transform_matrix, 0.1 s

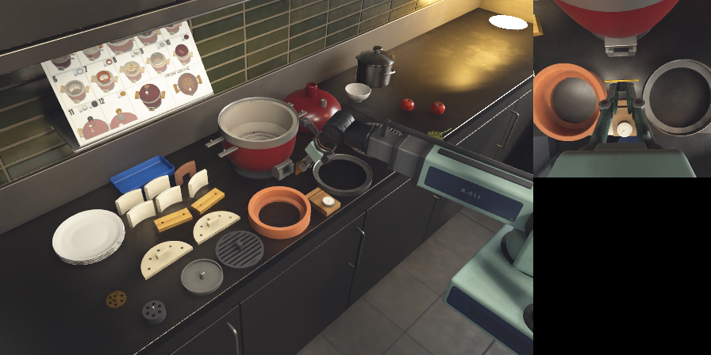R 706 116 117, 48 0 -88, 0 -100 0, 13. Base. Camera -44 955 1028, 56 -50 -65, -67 -75 0
matrix: 0.878 -0.004 0.478 0.706 -0.004 -1.000 -0.001 0.116 0.478 -0.001 -0.878 0.117; gripper: 0.013
base: 0.000 0.000 0.000

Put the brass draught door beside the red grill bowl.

matrix: 0.885 -0.003 0.465 0.760 -0.002 -1.000 -0.002 0.116 0.465 0.001 -0.885 0.122; gripper: 0.000
